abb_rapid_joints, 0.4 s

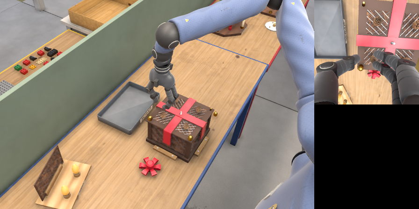R joints 125 41 -122 112 -74 21 -29, 710 -251 225, -1 -1 -100, -99 -11 1, 32, tips 0 -28 177, 15 27 178, -15 26 178. Torso joints 636. Base. Camera 172 504 1161, 41 -56 -72, -79 -61 2
MoveAbsJ [124.9,40.7,-121.6,112.4,-73.9,21.0,-28.9], vmax, fine, tool0;
g_MoveTo 31.8;
Set_thumb [0.0,-27.7,176.7];
Set_index [15.2,26.9,178.1];
Set_middle [-15.2,26.2,178.2];
Set_torso [636.0];
Set_base [0.0,0.0,0.0];

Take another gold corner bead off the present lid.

MoveAbsJ [120.7,35.5,-119.3,110.4,-71.7,19.4,-24.6], vmax, fine, tool0;
g_MoveTo 32.4;
Set_thumb [0.0,-28.4,176.9];
Set_index [15.2,26.8,178.6];
Set_middle [-15.2,26.3,178.1];
